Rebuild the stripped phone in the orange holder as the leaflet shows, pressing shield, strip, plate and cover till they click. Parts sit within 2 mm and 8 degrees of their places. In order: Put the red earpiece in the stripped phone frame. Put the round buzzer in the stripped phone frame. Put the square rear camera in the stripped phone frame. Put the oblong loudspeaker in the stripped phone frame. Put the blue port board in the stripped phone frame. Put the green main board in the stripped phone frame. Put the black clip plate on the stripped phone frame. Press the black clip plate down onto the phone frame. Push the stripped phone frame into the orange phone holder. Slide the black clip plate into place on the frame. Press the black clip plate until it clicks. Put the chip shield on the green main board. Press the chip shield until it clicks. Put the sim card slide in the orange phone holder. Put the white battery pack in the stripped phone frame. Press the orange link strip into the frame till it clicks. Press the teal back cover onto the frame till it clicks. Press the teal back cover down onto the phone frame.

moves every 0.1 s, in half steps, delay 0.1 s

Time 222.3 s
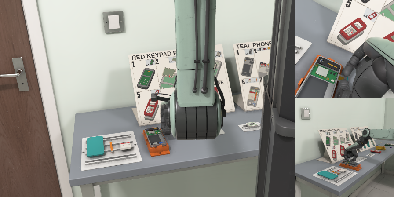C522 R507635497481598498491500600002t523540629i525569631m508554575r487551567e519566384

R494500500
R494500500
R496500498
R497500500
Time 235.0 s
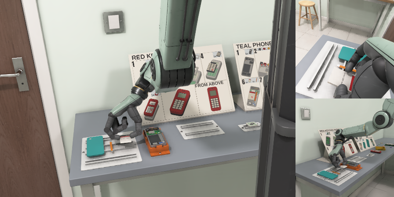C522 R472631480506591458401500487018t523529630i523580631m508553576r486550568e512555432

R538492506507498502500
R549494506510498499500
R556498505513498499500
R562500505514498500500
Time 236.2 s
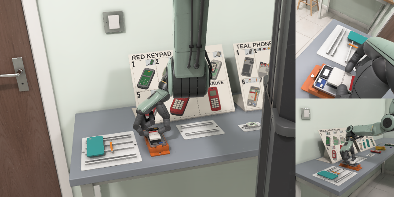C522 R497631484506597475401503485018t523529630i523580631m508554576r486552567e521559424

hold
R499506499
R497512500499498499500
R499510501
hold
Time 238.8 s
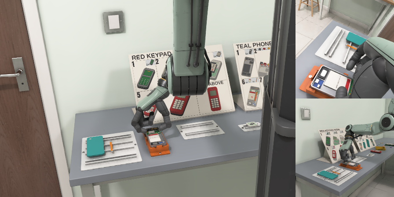C522 R497628486507596474401503484026t522525629i522587630m508552589r486549580e520558427

hold
hold
R490498498500504500500
R480496496503508500500
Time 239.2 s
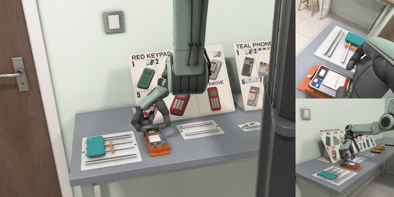C522 R497628486507596474401502484026t522525629i522587630m508552589r486549580e520558426

R476496495503516500500
R475496493504522502500
R475498493504528502500
R473498495504532502500
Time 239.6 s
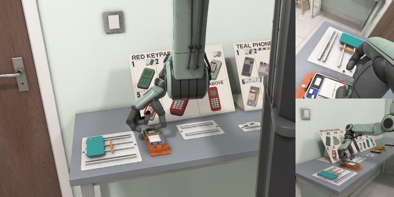C522 R491627485503597476400503498026t522525629i522587630m508552589r486549580e519561418

R473496495506534500500
R475496493506536500500
R475498493506536500500
R476498495506534500500
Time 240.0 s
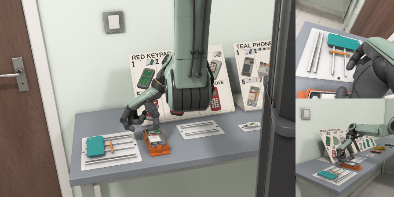C522 R485627484497598479403502524026t522525629i522587630m508552589r486549580e519563407

R478496494507534499500
R478496494507536499500
R476498495507536499500
R478498494506536497500
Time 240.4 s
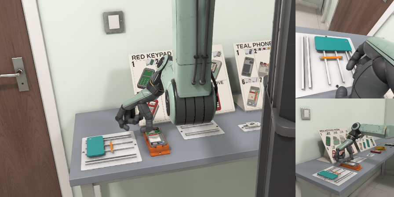C522 R479626483493599485413502550026t522525629i522587630m508552589r486549580e519565395

R478498494504534499500
R476496495506534497500
R476496495506536497500
R475498493506536497500
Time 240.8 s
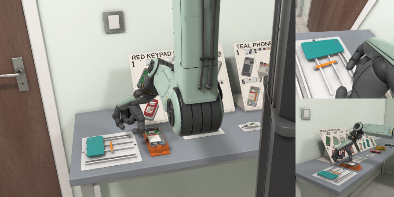C522 R474625483492599490430502571026t522525629i522587630m508552589r486549580e520565385

R475498493506534497500
R475496493504534496500
R473496495504534496500
R472496496504534496500
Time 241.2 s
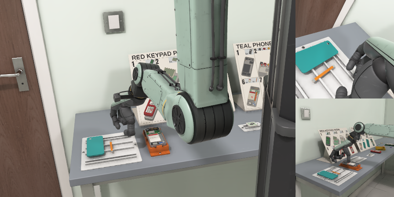C522 R469625482493600495451501587026t522525629i522587630m508552589r486549580e523565380

R472498493503534497500
R472496493503532497500
R475496496503526497500
R476496498501520499500
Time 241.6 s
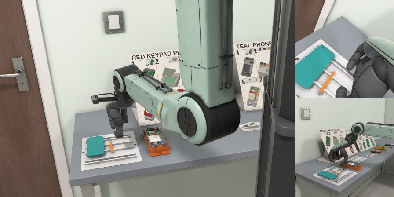C522 R463624481495600499474499597026t522525629i522587630m508552589r486549580e524565381

R480498496500512497500
R483498497499506499500
R489498500500502500500
hold
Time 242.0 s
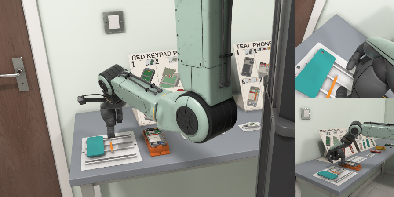C522 R459623480497600500482500598026t522525629i522587630m508552589r486549580e524565384

hold
hold
Rt500500501i500501502
Rt500494510i498509512
Rt501481518i497523518
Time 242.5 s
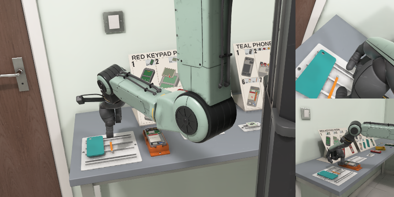C522 R459623480497600500482499598028t522524631i521590635m508552589r486549580e524565384

Rt500470518i498530515
Rt500470509i500522506
Rt497482501
Rt497492498i500506499
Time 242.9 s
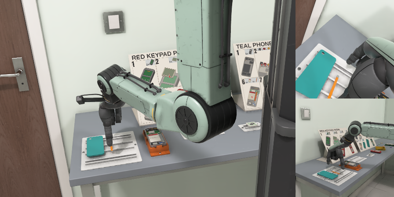C522 R459623480497600500482499598077t522490649i520620649m508552589r486549580e524565384

hold
hold
Ri500501500
Rt500506501i500492502
Rt500510501i500488502
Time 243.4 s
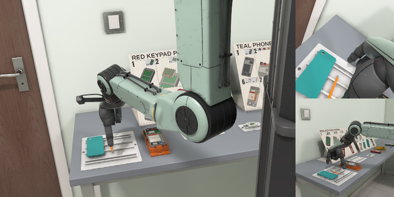C522 R459623480497600500482499598082t520488647i519625648m508552589r486549580e524565384

Rt500512501i500487501
Rt500511500i500489500
Rt499511500i500490500
Rt500511500i500490500
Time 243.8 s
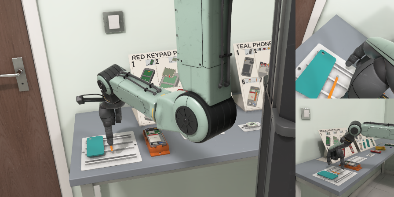C522 R459623480497600500482499598059t520502649i519608650m508552589r486549580e524565384

Rt500511500i500490500
Rt500505500i500496500
Rt500504500i500496500
Ri500497500
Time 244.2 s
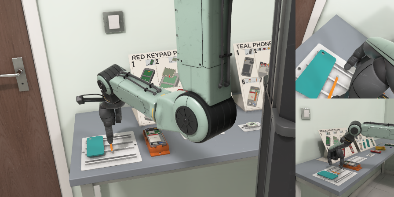C522 R459623480497600500482499598043t520513649i519599650m508552589r486549580e524565384

Rt500511499i501487499m500500498r500500498
Rt500502500i500499500m500500501r501500500
Ri500503500
Rr500500501
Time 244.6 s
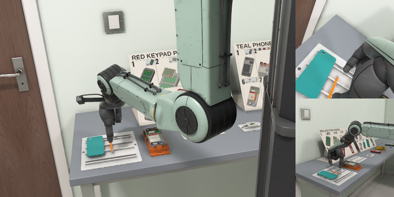C522 R459623480497600500482499598034t520519648i520592650m508552589r487549579e524565384

hold
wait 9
R499502499
R500516497500502500500
R501528499
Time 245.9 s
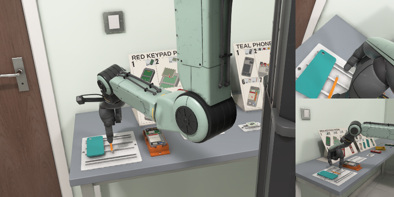C522 R459624480497600500482499598039t520516649i520596650m508552590r487549580e524565384

R500536500
R500538500499502501500
R499532499
R500522500
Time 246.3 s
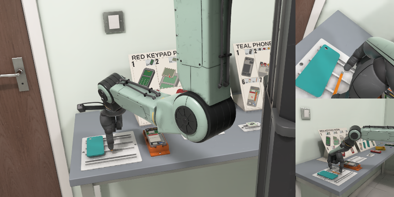C522 R459631480496600500484500599039t520516649i520596650m508552590r487549580e523565384

R501510499
hold
hold
R500504500
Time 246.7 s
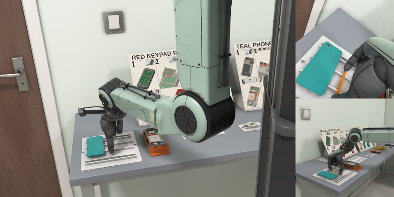C522 R459633480496600500484500599039t520516649i520597650m508552590r487549580e523565384

Rt500503500i500498500
Rt500506500i500495500
hold
Ri500495500
Rt500507500i500493500m500500499
Rt501521496i502479496m500500497r500500497
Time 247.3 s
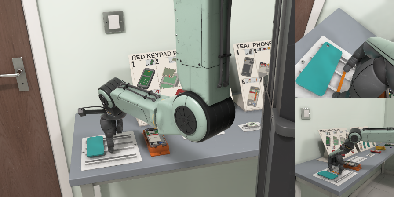C522 R459633480496600500484500599033t520520649i520593650m508552590r487549580e523565384

R501504499t503534491i505466491m500499496r500500496
R501498499t502531492i504469492m500500496
R501490499t502526494i504474494m500500496r500500497
R500484500t501521496i502479496m500500496r500500497
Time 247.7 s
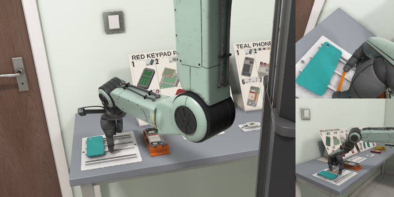C522 R459633480496600500484500599032t519521649i519593650m508552585r487549576e523565384

R500482500t501515498i502485498m500500496r500500497
R500488500t501510498i501489498m500500496r500501497
Rt501507499i501492499m500500496r500501497
Rt500505499i500494499m500500496r500501497
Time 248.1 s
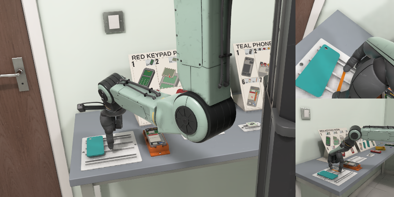C522 R459630480496600500484500599033t520520649i520592650m508552580r487549571e523565384

Rt500507499i500493499m500501498r500501497
R500498500t501511499i501490499m500501498r500501498
R503490500t501513498i502488498m500501499r500501498
R507482502i502487498m500501499r500501499
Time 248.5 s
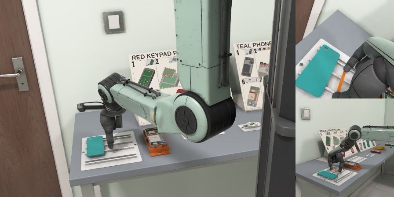C522 R459629480496600500484500599033t520520649i520592650m508553577r486551569e523565384

R518484511
R532490519t501514498
R546494528i501486498
R557496535
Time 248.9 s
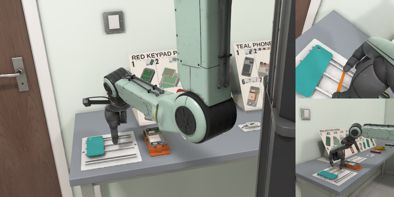C522 R465626484496600499484500599034t520520649i520592650m508554576r486551568e523565383

R565498538
R571500538
R567500533
R561500528
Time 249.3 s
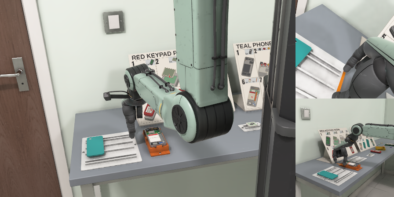C522 R478626491496600499484500599034t520520649i520592650m508554576r486551568e522565382

R556500519t501513498i501487498
R551500510
R544500500
R539500491
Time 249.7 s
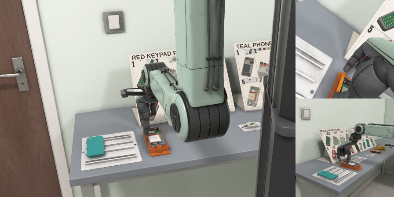C522 R491626494496600499484500599034t520520649i520592650m508554576r486551568e521565382

R536500483
R533500477i502488498
R534500469
R531500466t501512498
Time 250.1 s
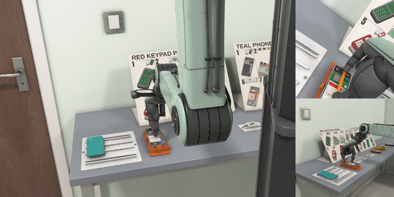C522 R498626490496600500484500599034t520520649i520592650m508554576r486551568e521564377

R525500468t501514498i501487498
R516500477t501515498i501485498
R508500488t501516498
hold
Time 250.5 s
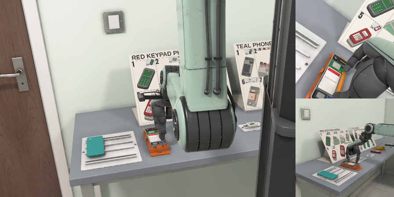C522 R503626484496600500484500599034t519520649i520592650m508554576r486551568e521563370

Rt501515498i501486498
Rt501513498i501487498
R501502499t501511499i501489499
R501506499t501510499i501490499
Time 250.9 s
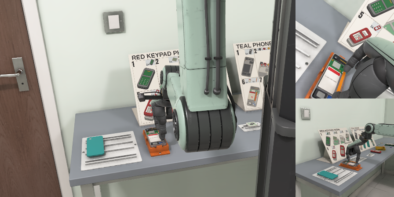C522 R503626484496600500484500599033t520521649i520592650m508554576r486551568e521563370

R500510500
R501510501t500509499i501491499
R501508501t500508499i501492499
R500506500i501493499
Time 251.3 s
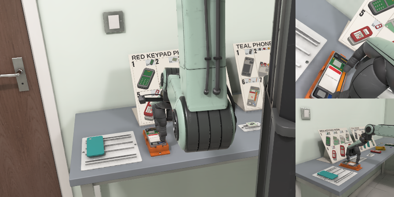C522 R503628484496600500484500599033t520521649i520592650m508554576r486551568e521563370

Rt500507499
hold
Rt501508499i501492499
Rt501510499i501490499
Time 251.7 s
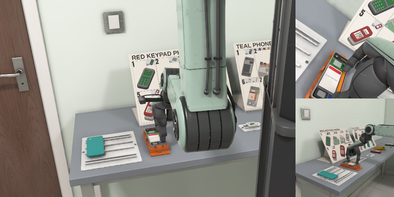C522 R503628484496600500484500599034t519520649i520592650m508554576r486551568e521563370

R500510497t501511498
R502516496t501512498i501489499
R500522494
R500526494
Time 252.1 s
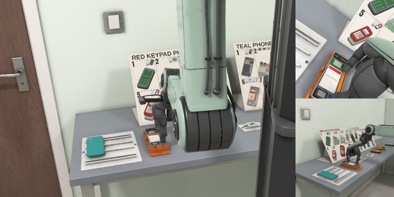C522 R503628484496600501484499599034t519520648i520592650m508554576r486551568e521563370

R502530493499500499500t501513498i501488498
R502536493
Rt501514498i501487498
Rt501519498i502483498
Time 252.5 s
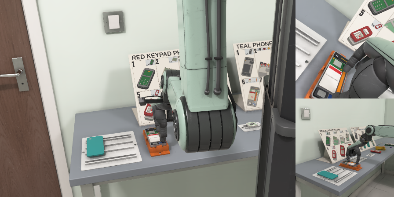C522 R503629484496600501484498599034t520520648i520592649m508554576r486551568e521563370

R500528494t501523497i502479497
R499520496t502524496i503478496
R500512497t501523496
R499506499t501520497i502481497
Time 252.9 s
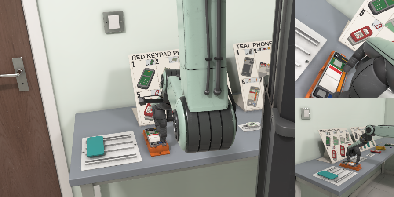C522 R503628484496600500484499599033t519520648i520592650m508554576r486551568e521563370

R499504499t501518497i502483497
Rt501516498i501485498
Rt501514498i501486498
Rt501513498i501488498
Rt501511499i501489499
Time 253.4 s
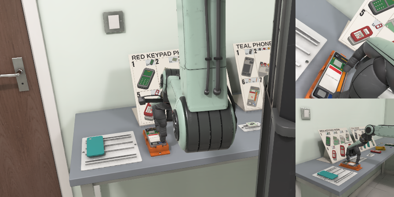C522 R503628484496600500484499599033t519521648i519592650m508554576r486551568e521563370

Ri501490499
Rt501506499i501494499m500499503r500499502
R500502500t500498500i500502500m500500507r500497507
Rt500493500i500507500m500499512r500499509
R500500500t500492500i500508500m500499509r500500508
R501488499t500491500i500508500m500499506r500500506
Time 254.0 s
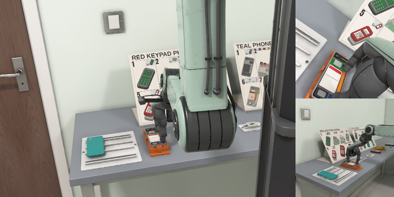C522 R503628484497600500484499599034t519519648i519593650m508553583r487549574e521563370

R501474499t500493500r500499503
R500466500t500498500i500501500
R500468500t500501500i500499500
R500480500
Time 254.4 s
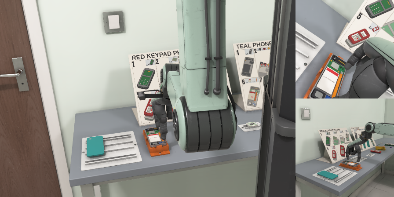C522 R503623484497600500484499599047t519511648i519601650m508552589r487549579e521563369

hold
hold
R500500500
R497500500t500502500i500498500
R486500500500496500500t500504500i500497500
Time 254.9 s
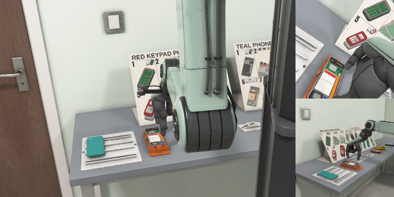C522 R503621484497600500484499599045t519512648i519600650m508552589r487549579e521563369

R475500499500492500500t501514499i501486499m500500498r500500498
R469500499500486500500t500503500i500498500m499500500r500500501
R463500499500480503500r500500501
R459500500500474503500
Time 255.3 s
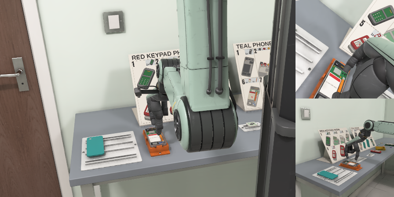C522 R499621484497600500478500598031t520521648i520591649m508552588r487549579e522563370

R456500500501470501500m500500501
R456498500501466501500t500499500
R456500497499464501500
R459500497499464501500
